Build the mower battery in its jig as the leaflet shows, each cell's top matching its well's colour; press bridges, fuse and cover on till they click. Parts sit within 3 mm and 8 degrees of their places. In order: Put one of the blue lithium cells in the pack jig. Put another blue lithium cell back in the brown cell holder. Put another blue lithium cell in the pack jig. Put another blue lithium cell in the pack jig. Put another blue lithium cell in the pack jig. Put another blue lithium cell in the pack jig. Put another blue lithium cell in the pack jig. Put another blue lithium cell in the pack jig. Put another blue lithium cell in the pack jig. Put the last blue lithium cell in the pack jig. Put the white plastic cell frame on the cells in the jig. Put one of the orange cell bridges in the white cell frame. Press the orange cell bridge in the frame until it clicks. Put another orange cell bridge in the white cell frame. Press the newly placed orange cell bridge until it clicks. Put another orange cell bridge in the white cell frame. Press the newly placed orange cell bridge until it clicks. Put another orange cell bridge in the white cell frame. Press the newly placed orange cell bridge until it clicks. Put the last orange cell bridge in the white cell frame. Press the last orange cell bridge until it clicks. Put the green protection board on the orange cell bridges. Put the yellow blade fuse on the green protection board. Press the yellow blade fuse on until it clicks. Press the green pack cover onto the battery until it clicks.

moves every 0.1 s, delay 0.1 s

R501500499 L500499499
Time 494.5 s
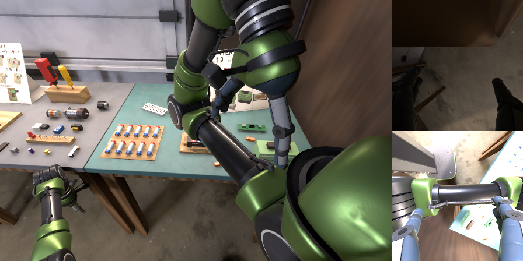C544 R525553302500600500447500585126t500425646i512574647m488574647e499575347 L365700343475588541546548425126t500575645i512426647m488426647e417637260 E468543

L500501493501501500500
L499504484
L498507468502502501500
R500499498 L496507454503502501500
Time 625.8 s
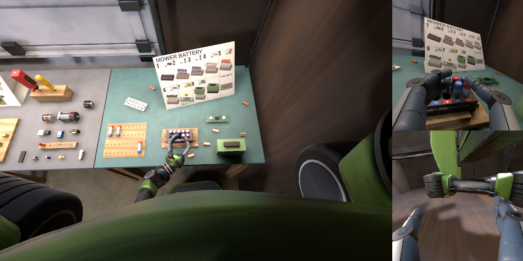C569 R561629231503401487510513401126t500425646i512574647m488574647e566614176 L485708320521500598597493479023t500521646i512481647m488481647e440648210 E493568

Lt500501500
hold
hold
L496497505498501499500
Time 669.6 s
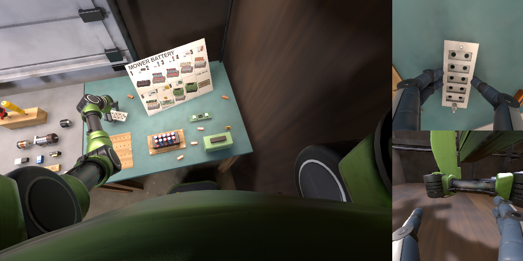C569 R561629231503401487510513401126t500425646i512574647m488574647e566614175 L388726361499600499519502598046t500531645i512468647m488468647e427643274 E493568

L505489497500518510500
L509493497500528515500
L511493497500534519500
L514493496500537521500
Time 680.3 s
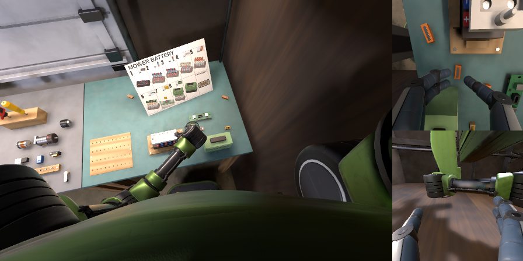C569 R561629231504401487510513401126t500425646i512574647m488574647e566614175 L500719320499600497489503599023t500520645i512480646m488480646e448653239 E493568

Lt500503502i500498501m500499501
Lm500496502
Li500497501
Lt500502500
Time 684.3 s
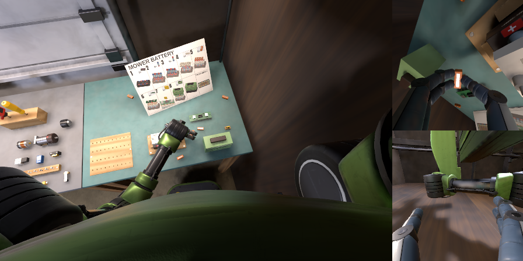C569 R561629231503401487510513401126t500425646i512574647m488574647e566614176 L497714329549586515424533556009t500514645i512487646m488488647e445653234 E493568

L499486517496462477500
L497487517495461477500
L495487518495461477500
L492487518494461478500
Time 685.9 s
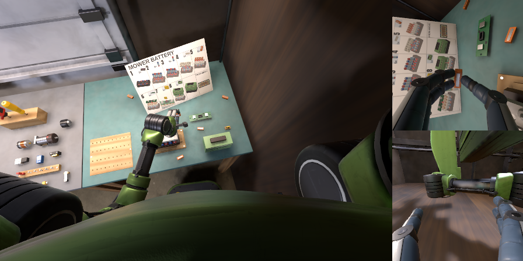C569 R561629231503401487510513401126t500425646i512574647m488574647e566614175 L478700347514561578519575437009t500514645i512487646m488488647e446652231 E493568

L477501490484461483500
L480500487483461483500
L482499485483461483500
L485498482482462483500
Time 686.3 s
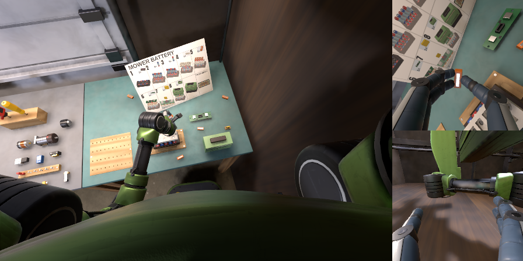C569 R561629231503401487510513401126t500425646i512574647m488574647e566614175 L470701343494574567561556444009t500514645i512487646m488488647e446653231 E493568

L487497481482462484500
L490497478480463484500
L492496477479463484500
L494496475478464484500
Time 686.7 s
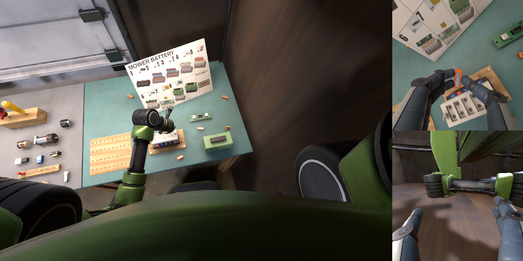C569 R561629231503401487510513401126t500425646i512574647m488574647e566614175 L465700336485588544590531469009t500514645i512487646m488488647e447653232 E493568

L495497474478465485500
L497497475478467486500
L499497477480471488500
L500504484486480491500
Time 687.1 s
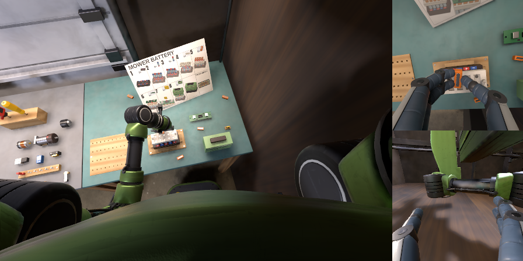C569 R561629231503401487510513401126t500425646i512574647m488574647e566614175 L463699327490598514599510504009t500514645i512487646m488488647e447653233 E493568

L500511490492488495500
L500512496496495498500
hold
L500502500
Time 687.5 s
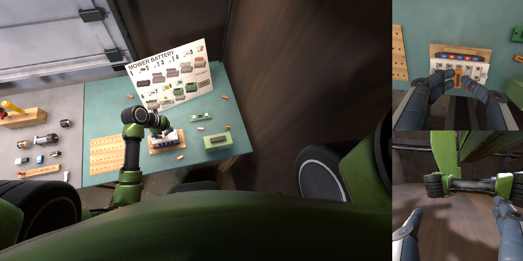C569 R561629231503401487510513401126t500425646i512574647m488574647e566614175 L463702322496600500598503522009t500514645i512487646m488488647e447653233 E493568

hold
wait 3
L500503502499502501500
L501505503498503501500
L501507503
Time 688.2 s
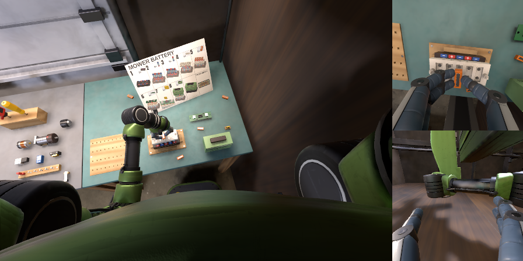C569 R561629231503401487510513401126t500425646i512574647m488574647e566614176 L463702322496600499598504522009t500514645i512487646m488488647e447653233 E493568

L500507502
L500507501
L500507500
L500505500
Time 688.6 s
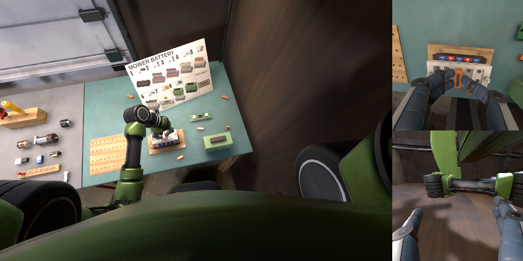C569 R561629231503401487510513401126t500425646i512574647m488574647e566614175 L463705323495600498598505519009t500514645i512487646m488488647e447653235 E493568

Lm500509496
hold
hold
Lt500496499i500503499m500504499
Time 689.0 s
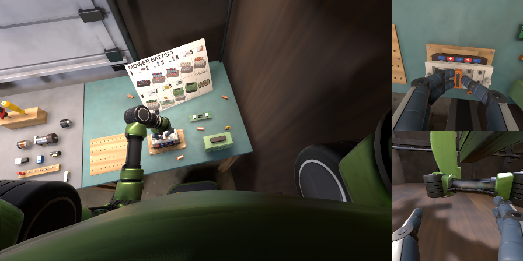C569 R561629231503401487510513401126t500425646i512574647m488574647e566614176 L463706323496600498598505519009t500514645i512487646m488488647e447653235 E493568

L500499500t500499500i500501500m500500501
Lt500502500i500499500m500498500
Lt500503500i500497500m500497500
Lt500504499i500496499m500496499
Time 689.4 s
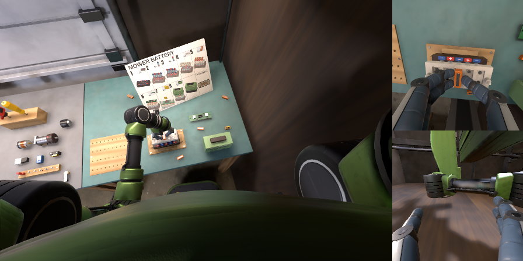C569 R561629231503401487510513401126t500425646i512574647m488574647e566614175 L463706323496600498598505519012t500515645i512486647m488487648e447653235 E493568

Lt500505500i500494500m500493500
Lt500503500m500495500
hold
Lt500501500
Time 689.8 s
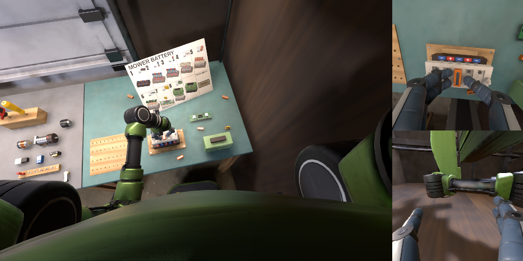C569 R561629231503401487510513401126t500425646i512574647m488574647e566614175 L463706323495600498598505519022t500520645i512481646m488481647e447653235 E493568

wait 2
L500490500t500508500i500492500m500492499
L500481500500501501500t500511500i500489500m500489499
L500477500503505502500
L500481500506511503500i500495500
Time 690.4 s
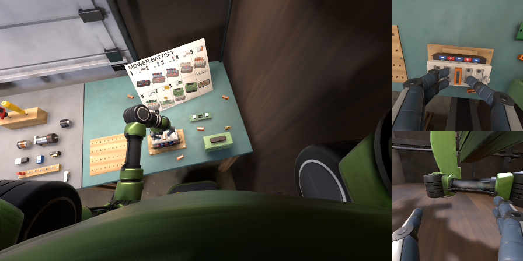C569 R561629231503401487510513401126t500425646i512574647m488574647e566614175 L463703323495600498598505519035t500527645i512475647m488475646e447653235 E493568

L500487499511520505500m500498500
L501491500516527507500
L503494500519533508500
L504496500520536509500
